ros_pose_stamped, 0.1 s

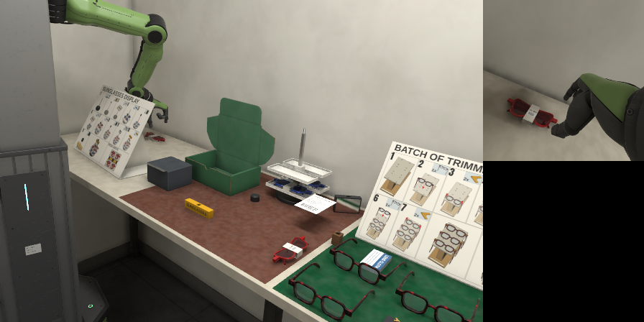R 220 -605 98, 16 -13 -98, 12 -98 15, 41, tips 15 8 124, 15 85 125, 6 44 74, -10 40 66. Base. Camera -1450 114 578, 76 -55 -34, -56 -82 7
pose: {position: {x: 0.2197, y: -0.6046, z: 0.0978}, orientation: {x: 0.992, y: 0.065, z: 0.077, w: 0.070}}
gripper: {position: 0.0414}
thumb: {thumb_x: 0.0149, thumb_y: 0.0081, thumb_z: 0.1244}
index: {index_x: 0.0147, index_y: 0.0852, index_z: 0.1251}
middle: {middle_x: 0.0064, middle_y: 0.0436, middle_z: 0.0740}
ring: {ring_x: -0.0100, ring_y: 0.0403, ring_z: 0.0656}
base: {forward: 0.0000, left: 0.0000, turn_left: 0.000}

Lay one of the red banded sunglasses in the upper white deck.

pose: {position: {x: 0.2198, y: -0.6051, z: 0.0777}, orientation: {x: 0.992, y: 0.066, z: 0.079, w: 0.071}}
gripper: {position: 0.0417}
thumb: {thumb_x: 0.0150, thumb_y: 0.0078, thumb_z: 0.1244}
index: {index_x: 0.0147, index_y: 0.0854, index_z: 0.1251}
middle: {middle_x: 0.0064, middle_y: 0.0438, middle_z: 0.0736}
ring: {ring_x: -0.0100, ring_y: 0.0406, ring_z: 0.0654}
base: {forward: -0.0002, left: 0.0000, turn_left: 0.000}
